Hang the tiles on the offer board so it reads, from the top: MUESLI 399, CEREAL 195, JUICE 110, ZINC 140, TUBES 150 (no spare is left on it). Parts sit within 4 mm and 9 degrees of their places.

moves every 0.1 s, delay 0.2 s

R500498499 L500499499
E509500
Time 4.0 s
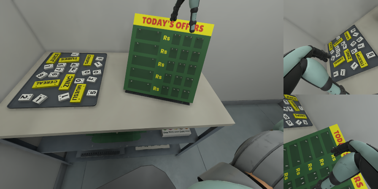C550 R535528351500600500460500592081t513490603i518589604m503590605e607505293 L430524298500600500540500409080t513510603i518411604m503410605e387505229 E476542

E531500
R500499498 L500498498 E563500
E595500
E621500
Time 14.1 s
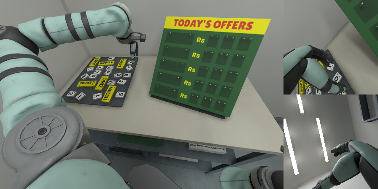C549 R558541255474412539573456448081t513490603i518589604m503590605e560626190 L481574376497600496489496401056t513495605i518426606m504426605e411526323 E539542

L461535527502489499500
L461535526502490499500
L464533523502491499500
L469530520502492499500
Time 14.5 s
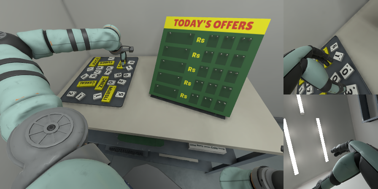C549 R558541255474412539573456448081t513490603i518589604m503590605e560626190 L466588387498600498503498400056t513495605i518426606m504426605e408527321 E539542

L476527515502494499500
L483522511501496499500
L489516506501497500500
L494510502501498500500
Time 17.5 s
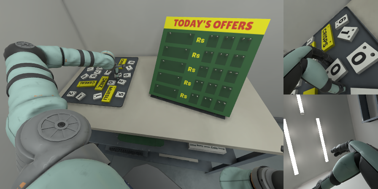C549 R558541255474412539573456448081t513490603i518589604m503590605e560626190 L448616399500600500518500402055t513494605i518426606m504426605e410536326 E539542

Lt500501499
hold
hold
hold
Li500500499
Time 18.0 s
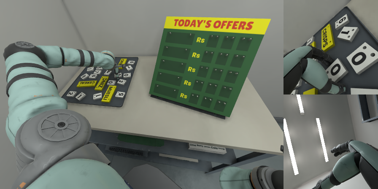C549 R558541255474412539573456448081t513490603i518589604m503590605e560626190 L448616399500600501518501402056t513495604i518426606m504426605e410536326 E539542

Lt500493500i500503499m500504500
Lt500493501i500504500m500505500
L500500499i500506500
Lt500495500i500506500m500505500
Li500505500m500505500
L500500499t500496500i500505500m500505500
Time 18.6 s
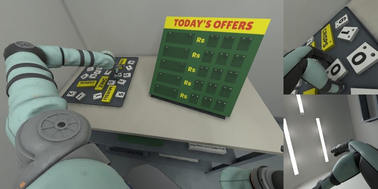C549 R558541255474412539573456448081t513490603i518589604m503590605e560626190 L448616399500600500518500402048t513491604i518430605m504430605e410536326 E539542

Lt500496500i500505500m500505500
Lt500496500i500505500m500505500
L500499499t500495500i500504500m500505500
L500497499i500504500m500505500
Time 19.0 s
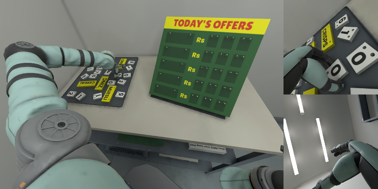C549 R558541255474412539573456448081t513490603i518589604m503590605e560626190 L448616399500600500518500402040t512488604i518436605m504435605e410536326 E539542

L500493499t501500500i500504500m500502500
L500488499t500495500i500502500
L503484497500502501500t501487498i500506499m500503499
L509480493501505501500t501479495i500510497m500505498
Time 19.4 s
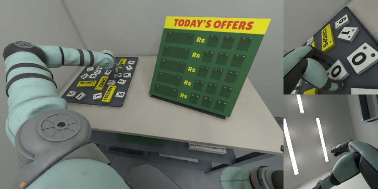C549 R558541255474412539573456448081t513490603i518589604m503590605e560626190 L448615399500600500518500402035t513487605i518439605m504439605e410535325 E539542

L516475488503509502500i500511497m500506498
L524470483504514503500t501480496i499513497m500508498
L531466479504518503500t501481496
L538462474505521503500
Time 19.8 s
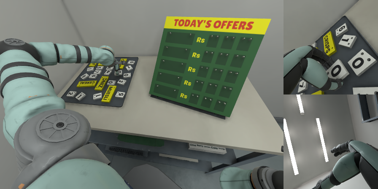C549 R558541255474412539573456448081t513490603i518589604m503590605e560626190 L452607397498600502510503401033t513485604i518439605m504439605e408532323 E539542

L541461469506523504500
L543461468507524504500
L544463467507525504500
L545465466508525504500
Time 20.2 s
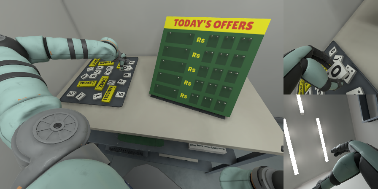C549 R558541255474412539573456448081t513490603i518589604m503590605e560626190 L470589385494599514474512404033t513485604i517440605m503439605e406526319 E539542

L546466466508525504500
L547469466508524504500
L550473466509525503500
L553478468509525503500e524505521
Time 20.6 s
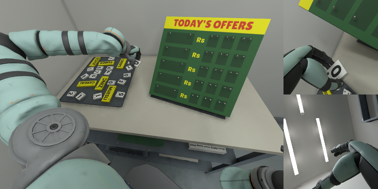C549 R558541255474412539573456448081t513490603i518589604m503590605e560626190 L491574371495596528440520423033t513485604i517440605m503439605e408526321 E539542

L555484470510525504500e532506525
L558490471510525505500e538507527
L558495472511524505500
L558498471511523504500
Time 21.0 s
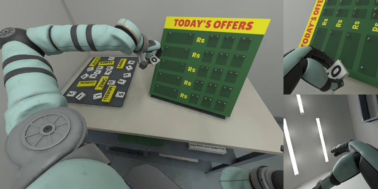C549 R558541255474412539573456448081t513490603i518589604m503590605e560626190 L511566360501591541417524450033t513485604i517440605m503439605e417528328 E539542

L558500471512523504500
L558502470513523505500
L557505470513522505500
L556507471513522505500
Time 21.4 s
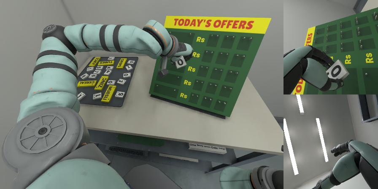C549 R558540255474412539574456448081t513490603i518589604m503590605e560626190 L537565348511583554403522487033t513485604i517440605m503439605e438532339 E539542

L555508473513521505500
L551510477512518505500e550508497
L544512483510515504500e543506494
L535513490508512503500
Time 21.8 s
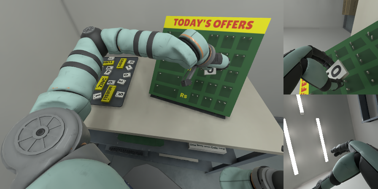C549 R558541255474411539574456448081t513490603i518589604m503590605e559626190 L563568336524573564403512522033t513485604i517440605m503439605e462537342 E539542

L526512496506509503500
L518510500504505502500
L510507500502503500500
L503502500
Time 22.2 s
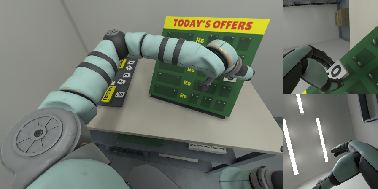C549 R558541255474411539574456448081t513490603i518589604m503590605e559626190 L579574332532566568409501541033t513485604i517440605m503439605e477540340 E539542

hold
Lt500480496i500513497
hold
hold
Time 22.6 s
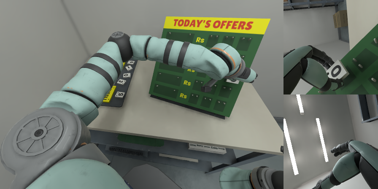C549 R558541255474411539574456448081t513490603i518589604m503590605e559626190 L582576332533565568410501544033t513485604i517440605m503439605e479541340 E539542

hold
L499499500
hold
hold
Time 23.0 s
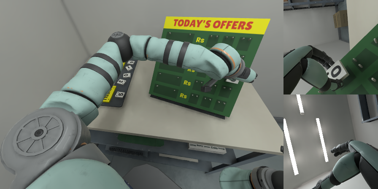C549 R558541255474412539574456448081t513490603i518589604m503590605e559626190 L582576332533565568410501544033t511485604i518440605m503439605e479541340 E539542

hold
L500499501500499500500
L501501502500498499500
L502502502499498498500
L502502503
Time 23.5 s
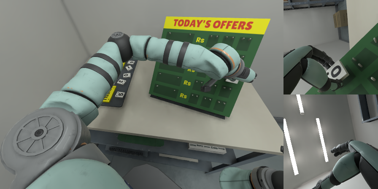C549 R558541255474412539574456448081t513490603i518589604m503590605e559626190 L582576333533565569410501543033t511485604i518440605m503439605e479542340 E539542

L501502503
L501502503
L501502503t503480496
L501502502
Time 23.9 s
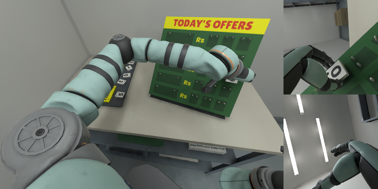C549 R558541255474412539574456448081t513490603i518589604m503590605e559626190 L583578334533565568409503541033t511485604i518440605m503439605e480543340 E539542

L501502502
L501502503
L501502503
L501502503
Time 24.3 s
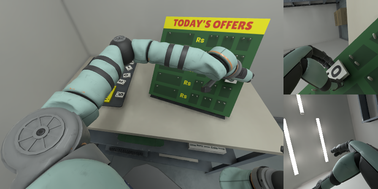C549 R558541255474412539574456448081t513490603i518589604m503590605e559626190 L584579336533565568409503541033t512485605i518440605m503440605e480544340 E539542

hold
hold
hold
Lt500490499i500506499m500504499
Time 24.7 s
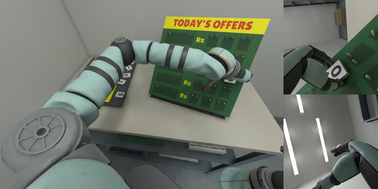C549 R558541255474411539574456448081t513490603i518589604m503590605e559626190 L585581337533565568409503541033t513485605i518440605m503440605e480545340 E539542

L499498498t501500500i500501500m500501500
Lt500501500i500499500m500499500
L499498499t500501500i500498500m500498500
Lt500501500i500498500m500497500
L499498499t500502500i500497500m500497500
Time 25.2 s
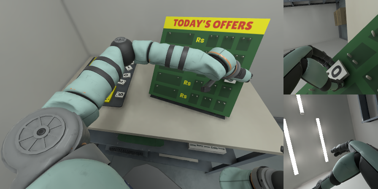C549 R558541255474411539574456448081t513490603i518589604m503590605e559626190 L585580337533565568409503541036t513488605i518439606m503438605e480545340 E539542

L498496496t500504500i500497500m500497500
L497493493t500502500i500496500m500497500
L495488489t500500499
L491485486t500498500
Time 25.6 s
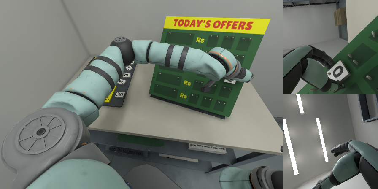C549 R558541255474412539574456448081t513490603i518589604m503590605e559626190 L584580336533565568409503541042t512490605i518436606m503435606e480545340 E539542

L483489485501502497500
L475495486501506495500t500499500
L465501489501510493500
L456506492502513492500
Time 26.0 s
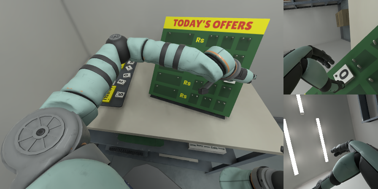C549 R558541255474411539574456448081t513490603i518589604m503590605e559626190 L577575330538563567411506545042t513489605i518434606m503433606e473544342 E539542

L447512496501516491500
L441517499501518492500
L439519502501519494500
L440519505500520497500
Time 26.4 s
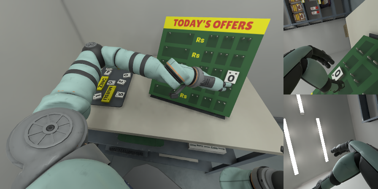C549 R558541255474412539573456448081t513490603i518589604m503590605e560626190 L556580327561555557425515564042t513488604i518434606m503433606e444549342 E539542

L441519506500519499500
L443518507500518501500
L443516510500518505500e474463479
L442514512500518509500e477474480
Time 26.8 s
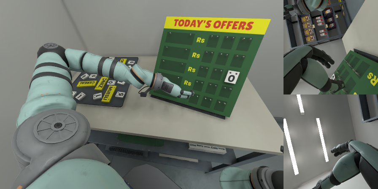C549 R558541255474412539573456448081t513490603i518589604m503590605e560626190 L531589329576553538447517583042t513488604i518434606m503433606e420538332 E539542

L442513513500519515500
L443511516501519519500
L446509519501518522500
L450507520502517524500
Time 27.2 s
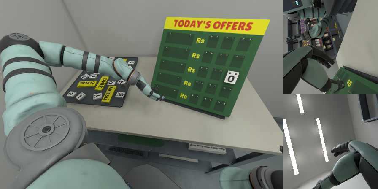C549 R558541255474412539573456448081t513490603i518589604m503590605e560626190 L509594334574564519467510594042t513488604i518434606m503433606e412530326 E539542

L454506521502516525500
L456506521502516525500
L458507521502516525500
L459508521502515525500
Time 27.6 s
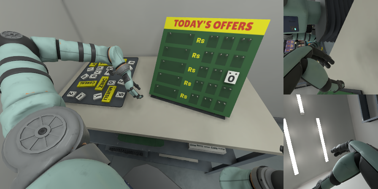C549 R558541255474412539573456448081t513490603i518589604m503590605e560626190 L483599343547588504493500600042t513488604i518434606m503433606e412529325 E539542

L463509519502514523500
L467511517502512521500e518499511
L473512514502510518500e518500511
L479512510502509514500
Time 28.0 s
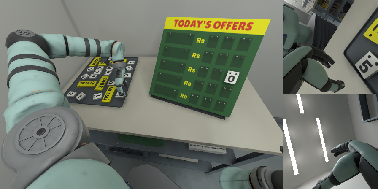C549 R558541255474412539573456448081t513490603i518589604m503590605e560626190 L466605351516599499515499599042t513488604i518434606m503433606e418529330 E539542

L486511507501506510500
L491508504501503507500
L496503501501502503500
hold
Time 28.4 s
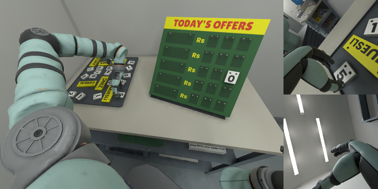C549 R558541255474412539573456448081t513490603i518589604m503590605e560626190 L459610355502600499524501597042t513488604i518434606m503433606e422530332 E539542

hold
L500498499
hold
L500501498t500502500i500497500m500497500
L501505498
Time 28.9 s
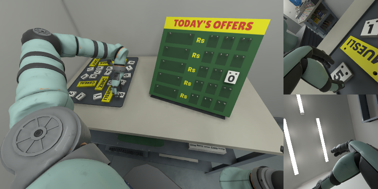C549 R558541255474412539573456448081t513490603i518589604m503590605e560626190 L458610355500600500525500597042t513488604i518434606m503433606e423531333 E539542

L501507499501499500500
L501507499
L500506499
L500504499
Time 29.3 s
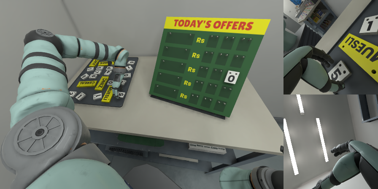C549 R558541255474412539573456448081t513490603i518589604m503590605e560626190 L458614355500600500524500597046t513490604i518431606m503431606e424532333 E539542

L500502498
L500501498
hold
hold
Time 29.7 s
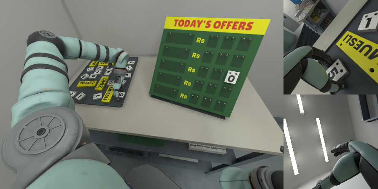C549 R558541255474412539573456448081t513490603i518589604m503590605e560626190 L458616355500600500524500597046t513490604i518431606m503431606e424533334 E539542

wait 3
Le499505501
hold
L500499499t500494500i500504500m500505500e499505501
Le499506501
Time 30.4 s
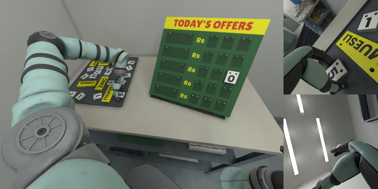C549 R558541255474412539573456448081t513490603i518589604m503590605e560626190 L458616355500600500524500597046t513490604i518431606m503431605e424533334 E539542

L500500499i500505500m500505500
Lt500496500i500505500m500505500
L500498499t500496500i500505500m500505500
L500496499t500501500i500506500m500501500
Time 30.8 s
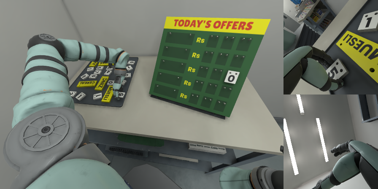C549 R558541255474412539573456448081t513490603i518589604m503590605e560626190 L458616355500600500524500597038t513485604i518433606m503435605e423535334 E539542

L500492499i500501500m500501500
L500488499t501492499i500505499m500503499
L504484498501502501500t501483497i500508498m500505498
L511479497501506501500t502479495i499512497m500507498
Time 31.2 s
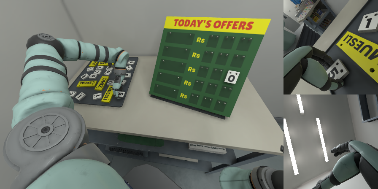C549 R558541255474412539573456448081t513490603i518589604m503590605e560626190 L458614355500600500524500597036t513486605i518437606m503437606e422534333 E539542

L519474497502510502500
L527470497504514503500t501480495i499512497m500507498
L535467496505517504500t501481495i500513497
L543464494506521505500
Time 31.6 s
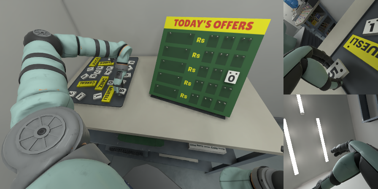C549 R558541255474412539573456448081t513490603i518589604m503590605e560626190 L463606355499600502533498595033t513483604i517438605m503438605e424531333 E539542

L548463493507523506500e542479508
L551465492508523506500e549475505
L552468491509522505500e552478502
L553471491509522505500e554478497
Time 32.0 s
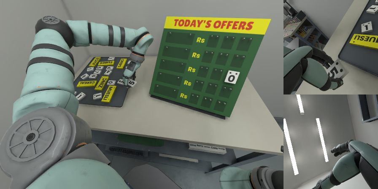C549 R558541255474412539574456448081t513490603i518589604m503590605e560626190 L481591353494599513560494580033t513483604i518438605m503438605e438524337 E539542

L554474491510521505500
L555477491511521504500
L555479490511521504500
L556480488511521503500
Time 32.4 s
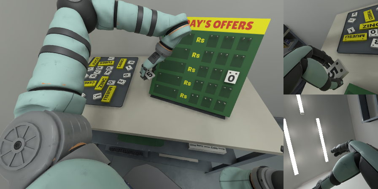C549 R558541255474411539574456448081t513490603i518589604m503590605e560626190 L508577351493595532586490550033t513483604i518438605m503438605e468512334 E539542

L556482487511520502500
L555483487512520502500
L555485487512520502500
L555486487512520502500
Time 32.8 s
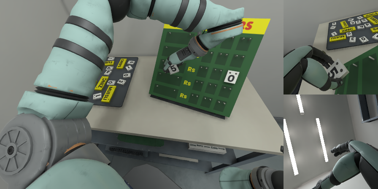C549 R558541255474411539574456448081t513490603i518589604m503590605e559626190 L530570347499589546597489523033t513483604i518438605m503438605e486507326 E539542

L556487488513520501500
L557489489513519500500
L554493491512518500500
L549496495511517501500e529522476
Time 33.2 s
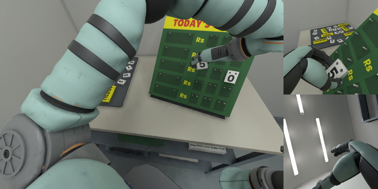C549 R558541255475411539574456448081t513490603i518589604m503590605e559626190 L556563342512579561599492491033t513483604i518438605m503438605e505506311 E539542

L541500500509515501500e523526485
L533504504507512500500e518526490
L524505506506509499500e512523496
L514505506504505499500e506520500
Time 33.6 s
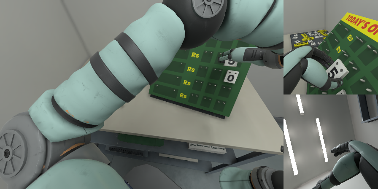C549 R558541255475411539574456448081t513490603i518589604m503590605e559626190 L580562340527568568593499464033t513483604i518438605m503438605e520517298 E539542

L506504505502503499500
hold
hold
hold
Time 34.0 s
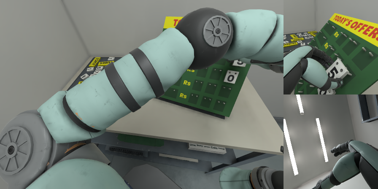C549 R558541255474411539574456448081t513490603i518589604m503590605e559626190 L587564342533564569590500457033t513483604i518438605m503438605e522522298 E539542

hold
L498499500
hold
L497499501
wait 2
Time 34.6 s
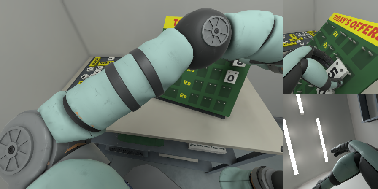C549 R558541255474411539574456448081t513490603i518589604m503590605e559626190 L587564342533564569590500457033t513483604i518438605m503438605e522522299 E539542

hold
L499499500
L500500501500501500500
L500501502
L500501503
L500502503
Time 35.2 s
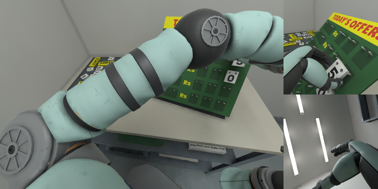C549 R558541255474411539574456448081t513490603i518589604m503590605e559626190 L587565343534564569590500456033t513483604i518438605m503438605e522523299 E539542

L500502503
L500502504
L500502504
L500502503
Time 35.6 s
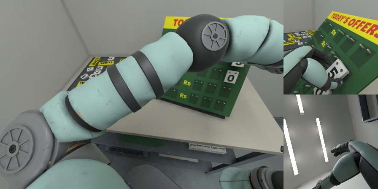C549 R558541255474411539574456448081t513490603i518589604m503590605e559626190 L588566345534564569590500456033t513483604i518438605m503438605e523525299 E539542

L500502503
L500502503
L500501502
hold
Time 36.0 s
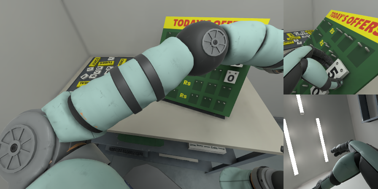C549 R558541255474411539574456448081t513490603i518589604m503590605e559626190 L588568346534564569590500456033t513483604i518438605m503438605e523527299 E539542

hold
hold
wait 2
L498497499
hold
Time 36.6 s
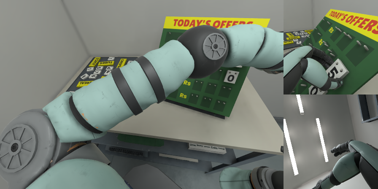C549 R558541255474411539574456448081t513490603i518589604m503590605e559626190 L589568347534564569590500456033t513483604i518438605m503438605e524528299 E539542

hold
Lt500483496i499511498m501507499
L498498499t500492498i500505499m500503499
Lt500501500i500499500m499500500
Lm500499500
